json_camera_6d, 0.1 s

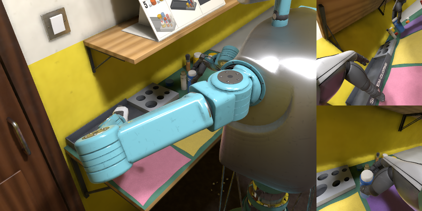R 150 -124 1290, -53 65 55, 4 -63 78, 36, tips 15 20 124, 21 71 125, 4 71 125. L -117 79 1079, 5 52 85, 12 84 -52, 96, tips 15 12 123, 21 -106 124, 4 -106 125. Base. Camera 813, -9 -80 -60
{"right": {"position": [0.150, -0.124, 1.290], "rotation": [-0.848, -0.434, -0.305, 0.040, -0.625, 0.780], "gripper": 0.036, "thumb": [0.015, 0.020, 0.124], "index": [0.021, 0.071, 0.125], "middle": [0.004, 0.071, 0.125]}, "left": {"position": [-0.117, 0.079, 1.079], "rotation": [0.991, -0.129, 0.024, 0.122, 0.844, -0.522], "gripper": 0.096, "thumb": [0.015, 0.012, 0.123], "index": [0.021, -0.106, 0.124], "middle": [0.004, -0.106, 0.125]}, "base": [0.000, 0.000, 0.000]}

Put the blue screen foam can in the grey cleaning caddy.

{"right": {"position": [0.107, -0.107, 1.272], "rotation": [-0.847, -0.434, -0.307, 0.036, -0.623, 0.782], "gripper": 0.021, "thumb": [0.016, 0.034, 0.122], "index": [0.021, 0.062, 0.123], "middle": [0.004, 0.068, 0.124]}, "left": {"position": [-0.117, 0.079, 1.079], "rotation": [0.991, -0.129, 0.023, 0.122, 0.845, -0.521], "gripper": 0.096, "thumb": [0.015, 0.012, 0.123], "index": [0.021, -0.106, 0.124], "middle": [0.004, -0.106, 0.125]}, "base": [0.000, 0.000, 0.000]}
